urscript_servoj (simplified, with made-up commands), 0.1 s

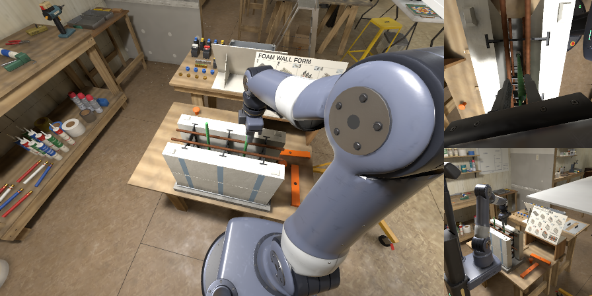R joints -25 20 95 0 66 101, 415 162 408, -1 -1 -100, -97 -25 1, 26. Torso joints 574. Base. Head 13 56. Camera 10 170 908, 55 12 -83, 22 -97 0
servoj([-0.4300, 0.3572, 1.6498, -0.0071, 1.1435, 1.7553])
rq_move(195)
set_torso([0.574])
set_base([0.000, 0.000, 0.0000])
set_head([0.2248, 0.9740])

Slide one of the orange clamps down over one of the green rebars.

servoj([-0.4295, 0.3276, 1.6166, -0.0068, 1.2054, 1.7544])
